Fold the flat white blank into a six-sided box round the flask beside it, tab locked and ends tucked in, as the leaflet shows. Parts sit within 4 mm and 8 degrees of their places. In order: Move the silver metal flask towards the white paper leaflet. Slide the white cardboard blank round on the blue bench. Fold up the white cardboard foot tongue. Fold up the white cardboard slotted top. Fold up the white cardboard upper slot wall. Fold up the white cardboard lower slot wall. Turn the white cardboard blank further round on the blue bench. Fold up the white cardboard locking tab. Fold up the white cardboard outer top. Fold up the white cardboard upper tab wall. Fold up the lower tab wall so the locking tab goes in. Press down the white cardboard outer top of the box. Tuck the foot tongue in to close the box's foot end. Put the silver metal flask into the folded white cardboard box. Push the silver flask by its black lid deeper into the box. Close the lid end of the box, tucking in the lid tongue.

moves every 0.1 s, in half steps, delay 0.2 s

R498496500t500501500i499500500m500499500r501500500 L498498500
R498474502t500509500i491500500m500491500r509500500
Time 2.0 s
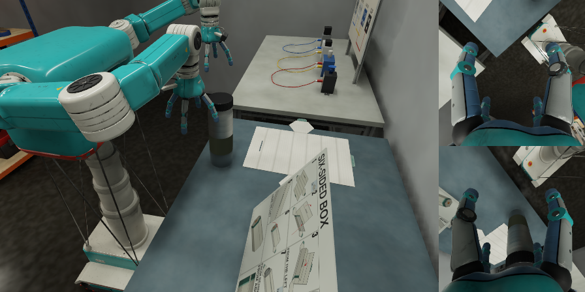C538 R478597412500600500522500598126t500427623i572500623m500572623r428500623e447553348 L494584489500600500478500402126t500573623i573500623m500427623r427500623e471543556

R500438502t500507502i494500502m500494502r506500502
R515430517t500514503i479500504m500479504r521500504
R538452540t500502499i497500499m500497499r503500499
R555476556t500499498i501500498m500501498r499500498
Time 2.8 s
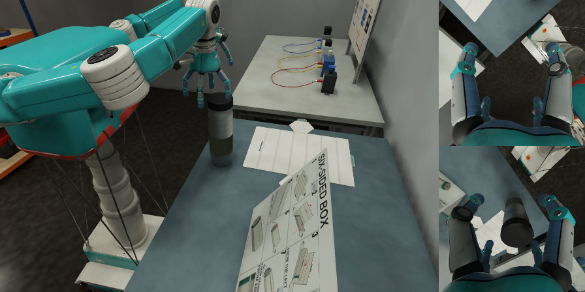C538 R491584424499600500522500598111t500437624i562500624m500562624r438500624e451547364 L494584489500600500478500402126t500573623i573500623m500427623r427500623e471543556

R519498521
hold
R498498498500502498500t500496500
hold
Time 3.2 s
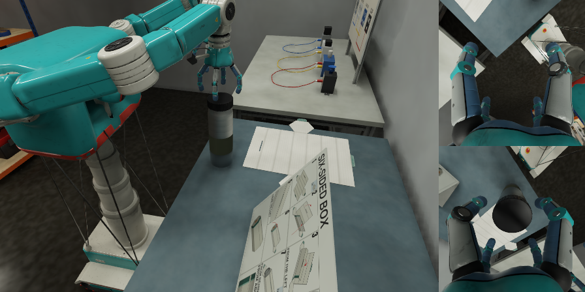C538 R499584432499600500522500598105t500440623i558500624m500558624r442500624e453547379 L494584489500600500478500402126t500573623i573500623m500427623r427500623e471543556

Ri501500500
hold
hold
R496496500
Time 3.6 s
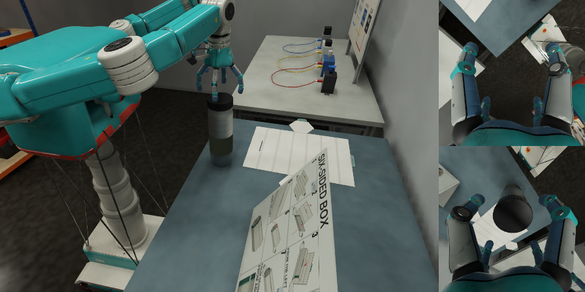C538 R499585432500600500523500597111t500437623i562500623m500562623r438500623e453547379 L494584489500600500478500402126t500573623i573500623m500427623r427500623e471543556

R496494502
hold
hold
R498500500
R498524502
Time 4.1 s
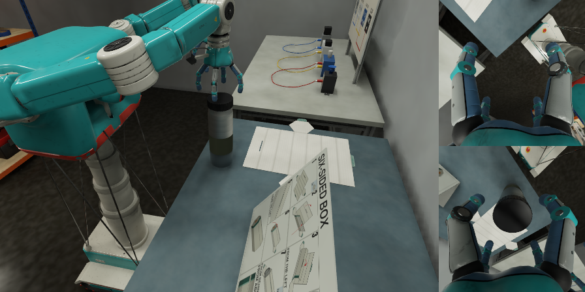C538 R499584432500600500523500597111t500437623i562500623m500562623r438500623e453546379 L494584489500600500478500402126t500573623i573500623m500427623r427500623e471543556

R500552504498498500500e504522496
R500564502
R498560502
R496536500 L498496500
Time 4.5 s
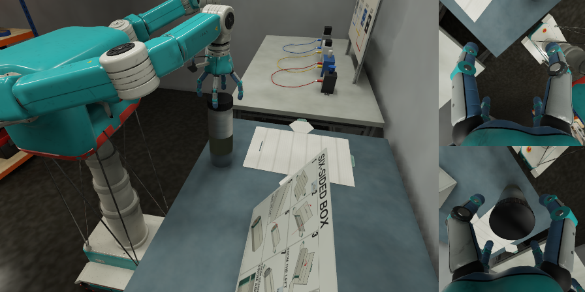C538 R499592432500600499522501598111t500437623i562500623m500562623r438500623e454549378 L494584489500600500478500402126t500573623i573500623m500427623r427500623e471543556

hold
hold
hold
Rt500506500i495500500m500494500r506500500
hold
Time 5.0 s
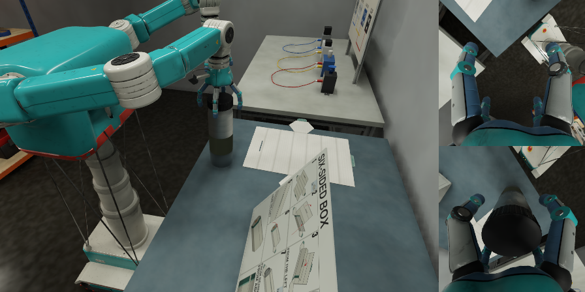C538 R499599432500600499522501598111t500437623i562500623m500562623r438500623e455554377 L494584489500600500478500402126t500573623i573500623m500427623r427500623e471543556

Ri495500500m500494500r506500500
Ri495500500m500494500r506500500
Rt500501500i495500500m500494500r506500500
Rt500502500i495500500m500494500r506500500
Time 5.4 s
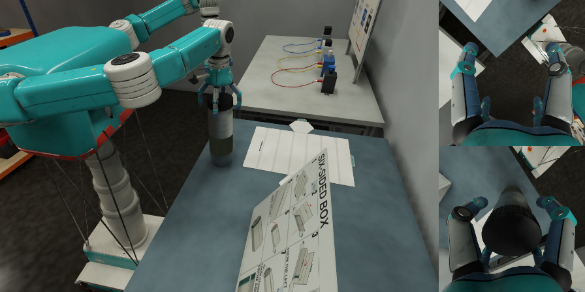C538 R499599432500600499522501598099t500443623i557500623m500556623r444500623e455554377 L494584489500600500478500402126t500573623i573500623m500427623r427500623e471543556

Rt500503500i495500500m500494500r506500500
Rt500504500i495500500m500494500r506500500
Rt500504500i495500500m500494500r506500500
Rt500504500i495500500m500495500r505500500
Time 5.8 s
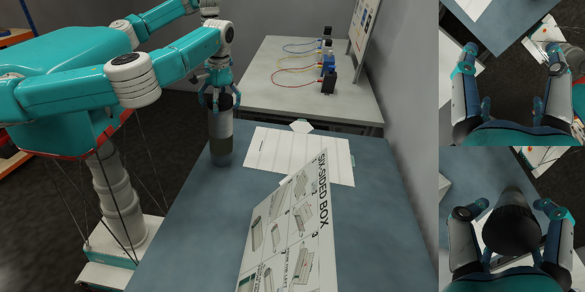C538 R499599432500600499522501598090t500446623i551500623m500549623r451500623e455553377 L494584489500600500478500402126t500573623i573500623m500427623r427500623e471543556

Rt500504500i495500500m500495500r505500500
Rt500504500i495500500m500500501r500500501
Rt500504500i495500500m500501500r499500500
Rt500504500i495500500r499500500
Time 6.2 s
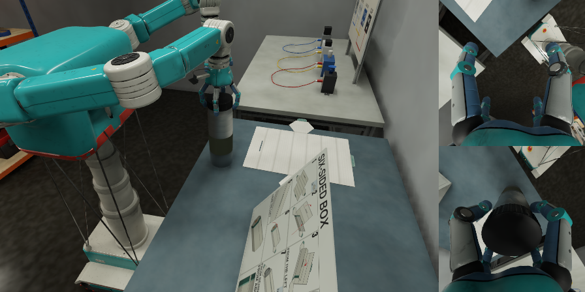C538 R499599432500600499522501598080t500451623i546500623m500545623r456500623e455553377 L494584489500600500478500402126t500573623i573500623m500427623r427500623e471543556

Rt500505500i499500500
Rt500505500
Rt500505500i501500500
Rt500509498i484500497m500484498r516500498
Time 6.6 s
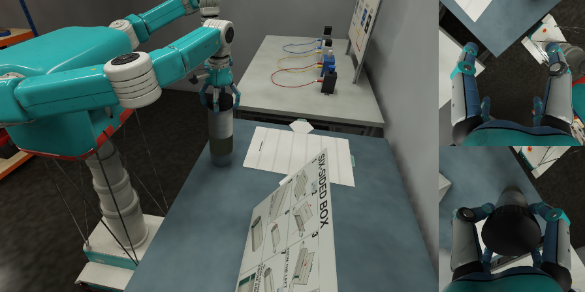C538 R499599432500600499522501598077t500456623i544500623m500546623r454500623e455554377 L494584489500600500478500402126t500573623i573500623m500427623r427500623e471543556

Rt500520495i469500491m500468492r531500492
Rt500528491i459500484m500457484r541500485
Ri462500485m500460485
Rt500527491i464500486m500464487r537500487
hold
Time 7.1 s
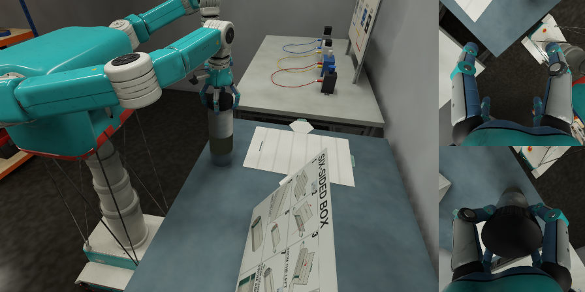C538 R499599432500600499522501598068t500459623i539500622m500541622r459500622e455554377 L494584489500600500478500402126t500573623i573500623m500427623r427500623e471543556

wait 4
R498494500
hold
hold
R498482502
R498470496
R491460470
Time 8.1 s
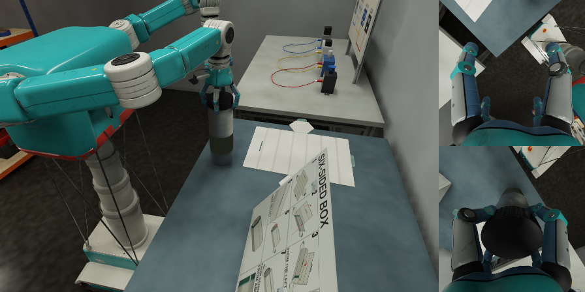C538 R499599432500600499522501598067t500460622i538500622m500541622r459500622e455554377 L494584489500600500478500402126t500573623i573500623m500427623r427500623e471543556

R485456437
R482470411
R477488401
R477496399e471502403
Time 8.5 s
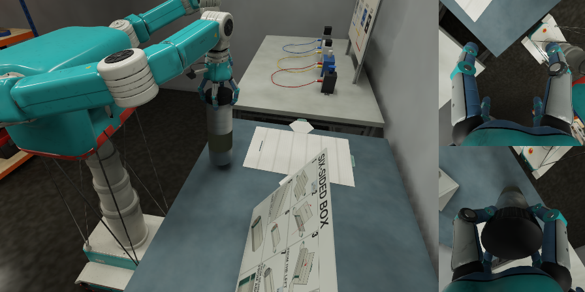C538 R498592426500600499522501598066t500461622i537500622m500540622r460500622e453550371 L494584489500600500478500402126t500573623i573500623m500427623r427500623e471543556

R477494395e464496406
R475494397
R475496397502500500500
R477496397
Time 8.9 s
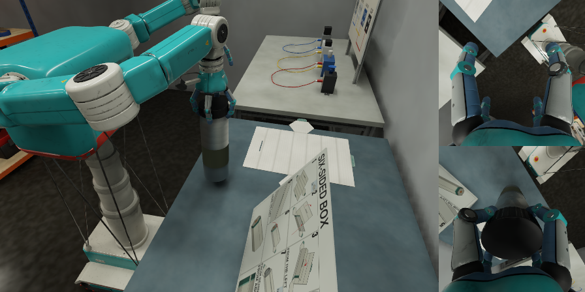C538 R493591403500600499522501598066t500461622i537500622m500540622r460500622e447550350 L494584489500600500478500402126t500573623i573500623m500427623r427500623e471543556

R477496395
R477494397
R477494397
R477494397e443496447
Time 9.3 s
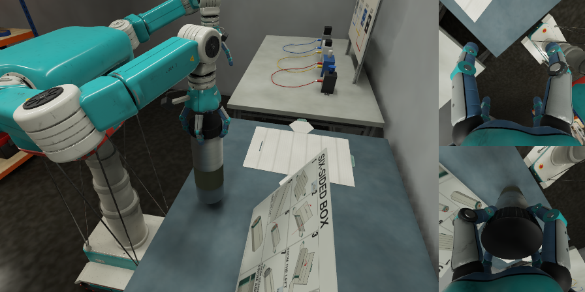C538 R488591380501600500522499598066t500461622i537500622m500540622r460500622e437552332 L494584489500600500478500402126t500573623i573500623m500427623r427500623e471543556

R477496395e442496451
R477496397e442496457
R477496397
R477494397
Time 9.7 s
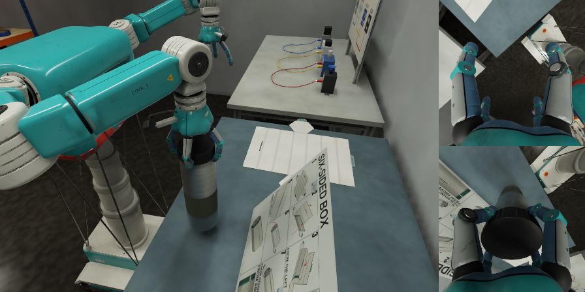C538 R484591358501600500522500598066t500461622i537500622m500540622r460500622e424552320 L494584489500600500478500402126t500573623i573500623m500427623r427500623e471543556

R477498399
R480514411t500525492m499463486
R483530429
R490528458
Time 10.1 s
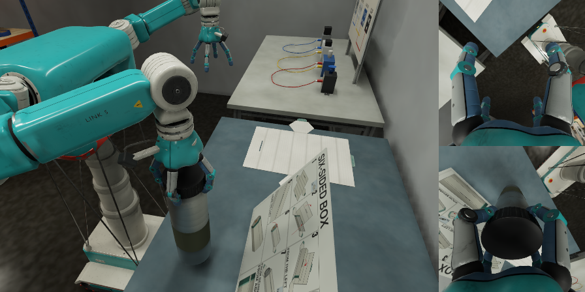C538 R479592335500600500522500598066t500461622i537500622m500540622r460500622e412553312 L494584489500600500478500402126t500573623i573500623m500427623r427500623e471543556

R495516486
R498506502
R498502504
R498500502
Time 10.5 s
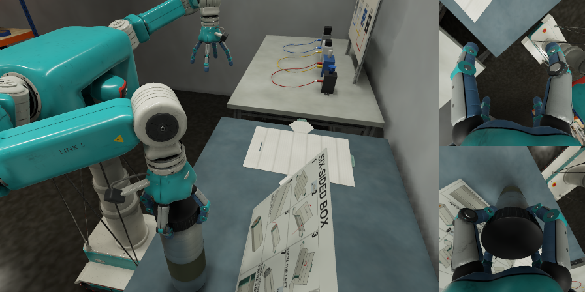C538 R477598325500600500522500598066t500461622i537500622m500540622r460500622e407555309 L494584489500600500478500402126t500573623i573500623m500427623r427500623e471543556

hold
hold
Rm499463486
Rm499463486
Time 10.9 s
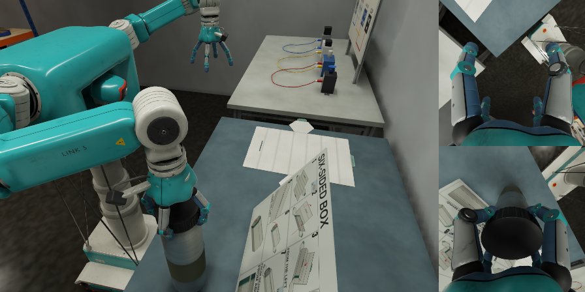C538 R477599325500600500522500598066t500461622i537500622m500540622r460500622e407556309 L494584489500600500478500402126t500573623i573500623m500427623r427500623e471543556

Rm499463486
Rm499463486
Rm499463486
Rm499463486
Rm499463486
Rm498463486
Rm498463486
R498498500t500513497i481500495m499480496r519500496
Rt500501500i499500500m500499500r501500500
Rt500498500i501500500m500501500r499500500
Rt500498500i502500500m500502500r498500500
Rt500497500i503500500m500502500r497500500
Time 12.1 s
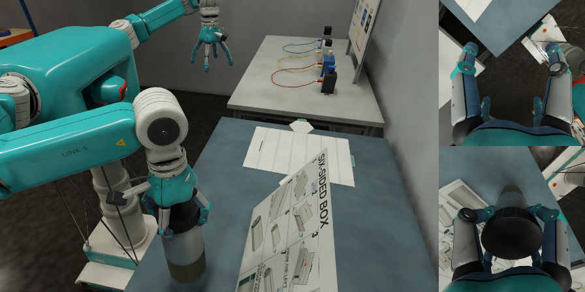C538 R477599325500600500522500598068t500460622i538500622m500541623r459500622e407556309 L494584489500600500478500402126t500573623i573500623m500427623r427500623e471543556

Rt500493500i510500500m500507500r493500500
Rt500485500i518500500m500515500r485500500
Rt500488500i517500500m500514500
Rt500494500i508500500m500511499r493500500
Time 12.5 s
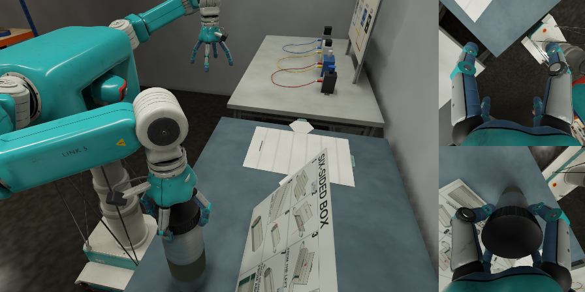C538 R477599325500600500522500598076t500455623i543500623m500545623r455500623e407556309 L494584489500600500478500402126t500573623i573500623m500427623r427500623e471543556

Ri501500500m500501500r499500500
Rm500498500
hold
Rm500498500
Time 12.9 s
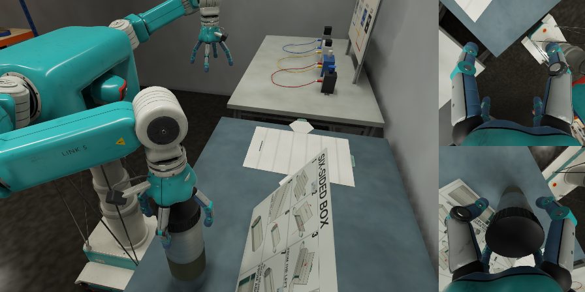C538 R477599325501600500522500598100t500445623i556500623m500558623r444500623e407556309 L494584489500600500478500402126t500573623i573500623m500427623r427500623e471543556

hold
R498490500
R498476500
R498452502
R498426502
R498408502
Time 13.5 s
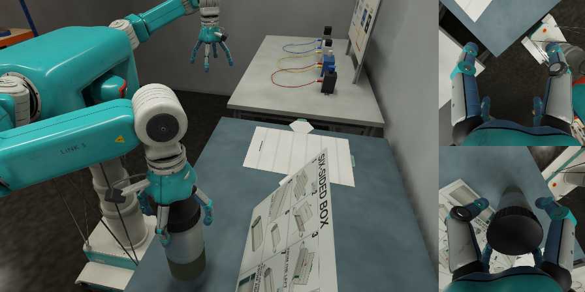C538 R477597325500600500522500598098t500445623i556500623m500556623r444500623e408555310 L494584489500600500478500402126t500573623i573500623m500427623r427500623e471543556

R498404502e513460515
R498426500e511458516
R498464500
hold
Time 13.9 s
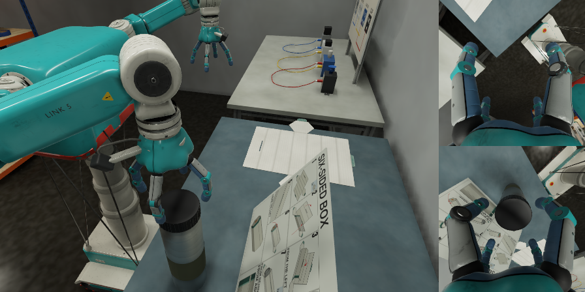C538 R477579325501600500522500598098t500445623i556500623m500556623r444500623e410548312 L494584489500600500478500402126t500573623i573500623m500427623r427500623e471543556

hold
hold
hold
hold
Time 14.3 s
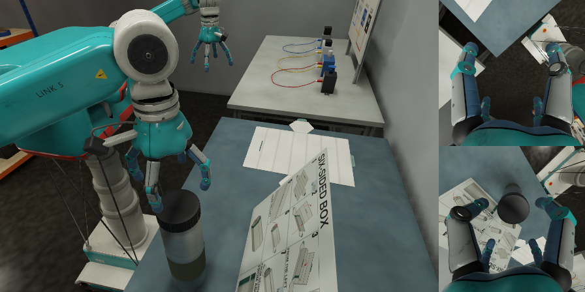C538 R477575325500600500522500598098t500445623i556500623m500556623r444500623e410545313 L494584489500600500478500402126t500573623i573500623m500427623r427500623e471543556

Lt500506498i506500498m500494498r494500498
Lt500517491i517500491m500483491r483500491
Lt500526482i526500482m500474482r474500482
Lt500525479i525500479m500475479r475500479
Li517500483m500483483r483500483
Lt500507492i509500490r491500490
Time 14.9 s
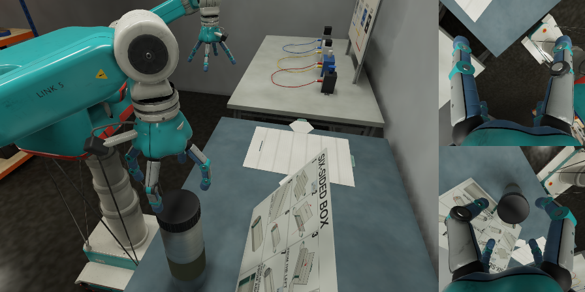C538 R477575325500600500522500598098t500445623i556500623m500556623r444500623e410545313 L494584489500600500478500402126t500589614i588500615m500412615r412500615e471543556

hold
hold
Rt500499500
Rt500491500i508500500m500508500r492500500
Rt500474495i526500495m500526495r474500495
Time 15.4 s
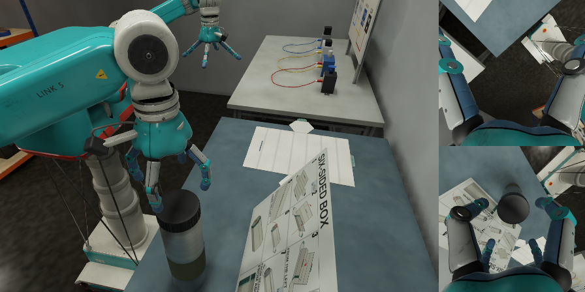C538 R477575325500600500522500598098t500445623i556500623m500556623r444500623e410545313 L494584489500600500478500402126t500605599i603500601m500398602r397500601e471543556

Rt500462486i540500484m500540484r463500487
Rt500462478i538500478m500538478r461500477
Ri526500480m500525480r474500480
Rt500489489
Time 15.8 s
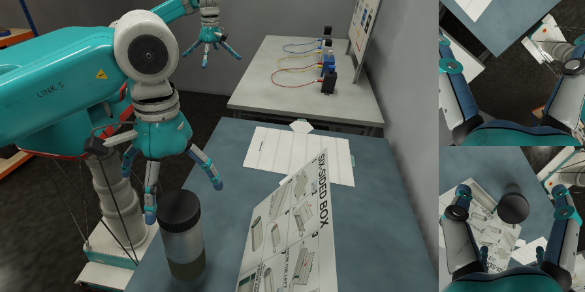C538 R477575325500600500522500598126t500412615i587500615m500587615r414500616e410545313 L494584489500600500478500402126t500605599i604500601m500398602r396500601e471543556

Rt500496495
hold
B500500501
B501500509
B504500524
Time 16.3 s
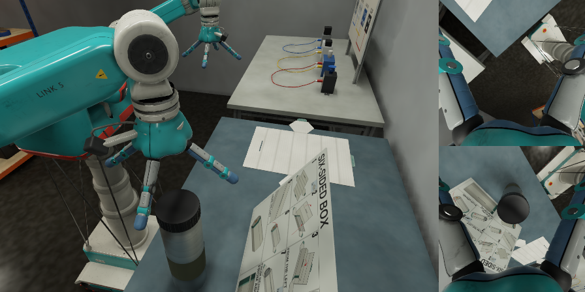C538 R477575325500600500522500598126t500395599i604500600m500602602r396500600e410545313 L494584489500600500478500402126t500605599i604500601m500398602r396500601e471543556

R500498502 L498498502 B506501542
R502498504 B507502554
L500498504 B508503561
R500498502 B510505564
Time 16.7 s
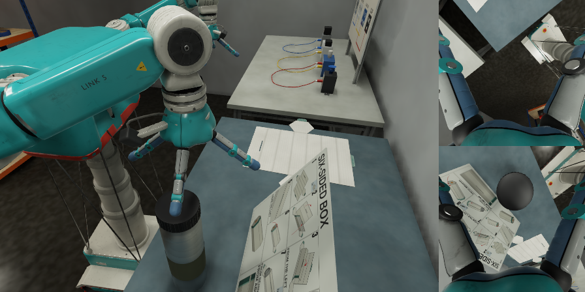C538 R489575333501600500513500599126t500395599i604500600m500602602r396500600e420545314 L491584497500600500487500401126t500605599i604500600m500398602r396500600e465543561

B510507560
R502498502 B508510549
B506512535
R494496496 B505514524
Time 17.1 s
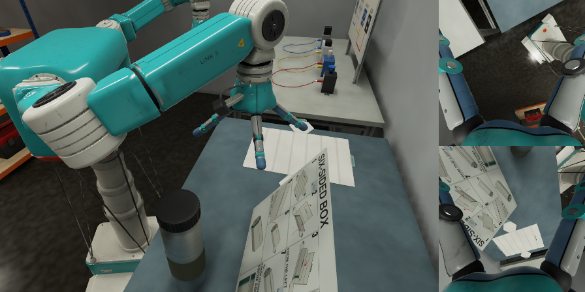C538 R515575355500600500493500600126t500395599i604500600m500602602r396500600e452545322 L484584516500600500507500400126t500605599i604500600m500398602r396500600e445543573

B504515511
R494496496 L498498496 B511516503
R496496496 B526516497
B540514478
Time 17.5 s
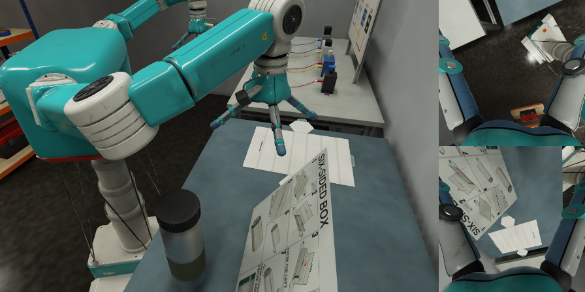C538 R521575361501600500487500599126t500395599i604500600m500602602r396500600e462545326 L481584521500600500513500401126t500605599i604500600m500398602r396500600e437543576

L514504501 B549513467
R502500496 L504498498 B552511460
B547510458
B535509462
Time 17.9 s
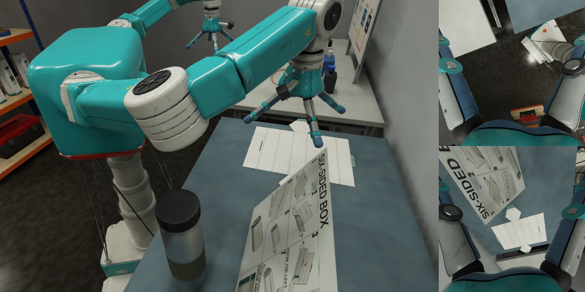C538 R540576366500600500486500599126t500395599i604500600m500602602r396500600e479545330 L498584524500600500514500401126t500605599i604500600m500398602r396500600e449543579

R492496498 B520509468
hold
hold
R500498504
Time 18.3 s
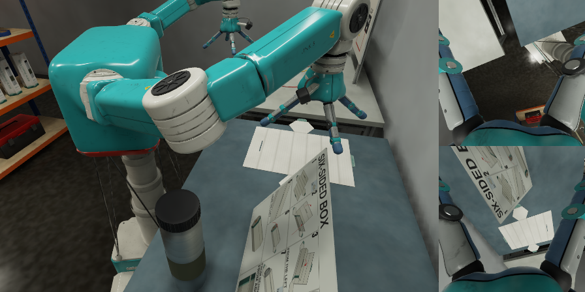C538 R545575360500600500492500600126t500395599i604500600m500602602r396500600e485545329 L513584521500600500508500400126t500605599i604500600m500398602r396500600e469543579

hold
R502498500 L500498500
hold
hold
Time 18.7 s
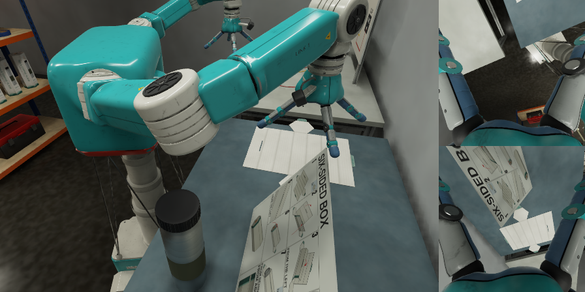C538 R544576359500600500493500600126t500395599i604500600m500603602r396500600e483545328 L514584520500600500507500400126t500605599i604500600m500398602r396500600e473543578

hold
hold
R512502547500482500500 L489518470502474498500 B500500500
R524506595500464500500 L477538441502448496500
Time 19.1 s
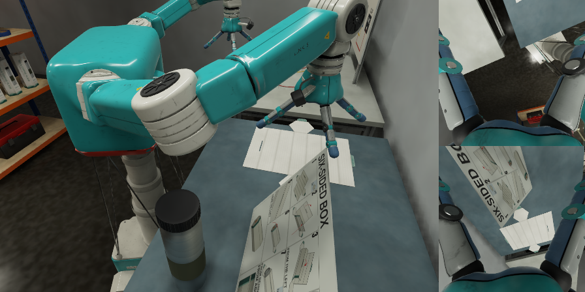C538 R544575359500600500493500600126t500395599i604500600m500603602r396500600e483545328 L514584520500600500507500400126t500605599i604500600m500398602r396500600e473543578

R531508615500458500500e557492567 L473546431502438494500
R535510614500460500500e551484574 L477548429502436494500
R533508613500460498500 L477548429502438496500
R531512613500458498500 L473548431502436494500
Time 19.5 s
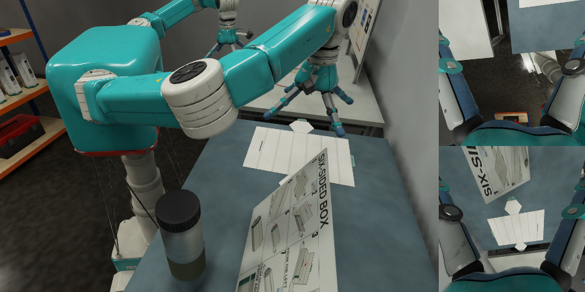C538 R550577378500600500469500595126t500395599i604500600m500603602r396500600e491545337 L510592508503600502542500409126t500605599i604500600m500398602r396500600e478543573

R531526609500454498500 L475550435502436494500
R529544599500452500500 L477554435500436494500
R522570575500454500500 L479558439500436494500
R515592555500454498500e520546533 L477562445500436492500
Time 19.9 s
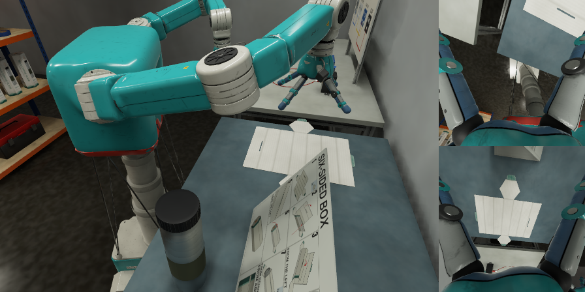C538 R557582402500600500439500579126t500395599i604500600m500603602r396500600e503546355 L505604493505600505579499438126t500605599i604500600m500398602r396500600e488545562

R510604540500456498500e515550521 L480566449500438490500
R507610532500458498500e513554517 L482568451498438490500
R505612526500458500500 L482570451498436492500
R505612526500458500500 L482570453500436492500
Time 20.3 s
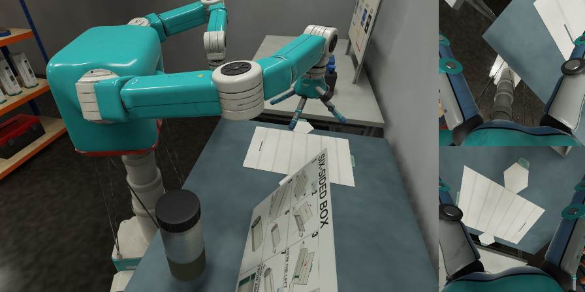C538 R561603414500600500416500554126t500395599i604500600m500603601r396500600e508555365 L501619481508599508598494481126t500605599i604500600m500398602r396500600e496550548

R505612526502460500500 L484570453500438490500
R505602524502462498500 L484566457498442490500
R503564514500476498500 L489540472498464494500
R500518504
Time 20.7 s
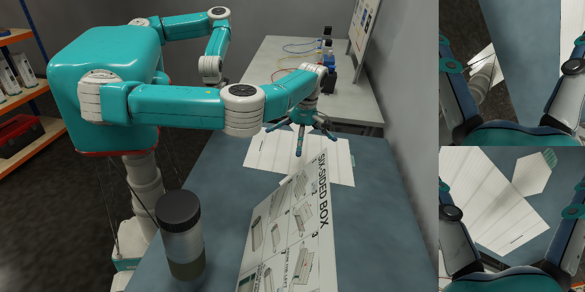C538 R563628419500600500403500526126t500395599i604500600m500603601r396500600e510569370 L498635471510599512595487528126t500605599i604500600m500398602r396500600e501560534

L498498500500498498500
hold
R498496500500500500500 L498498500500500500500
R498496498
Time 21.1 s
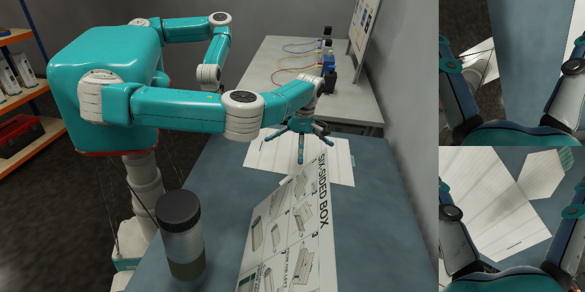C538 R563634421501600500402500519126t500395599i604500600m500603601r396500600e510574372 L497638468510599512591486538126t500605599i604500600m500398602r396500600e502564529

L498496500
hold
R498498500
hold
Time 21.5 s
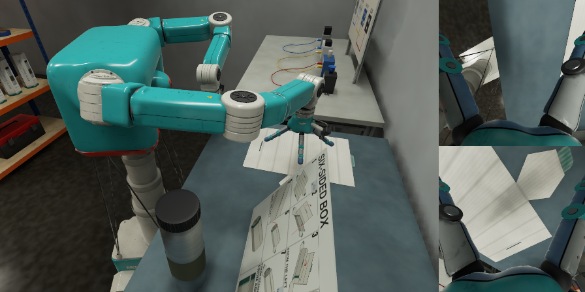C538 R563634420500600500402500519126t500395599i604500600m500603601r396500600e510574372 L497638468510599512591486538126t500605599i604500600m500398602r396500600e502564530

hold
R500498500 L498494500e500490500
hold
hold
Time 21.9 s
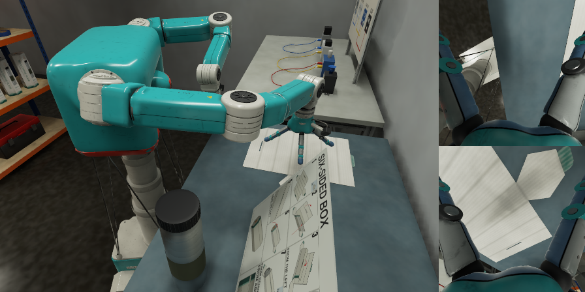C538 R563634420500600500402500519126t500395599i604500600m500603601r396500600e510574372 L497638468510599512591486538126t500605599i604500600m500398602r396500600e502564530

hold
R510538500500494500500
R522580499500488500500
R526598499500486500500
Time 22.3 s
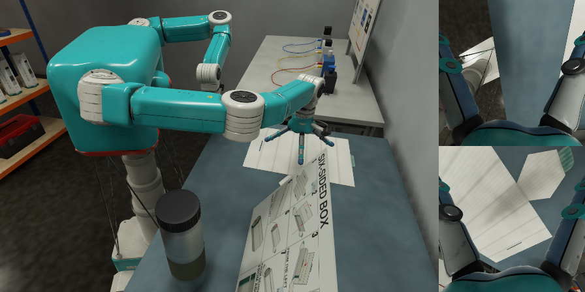C538 R564635421501600500402500519126t500395599i604500600m500604601r396500600e510574372 L497638468510599512591486538126t500605599i604500600m500397602r396500600e502563529

R526588497500488498500
R514562497500492498500
R502538500
R500524500
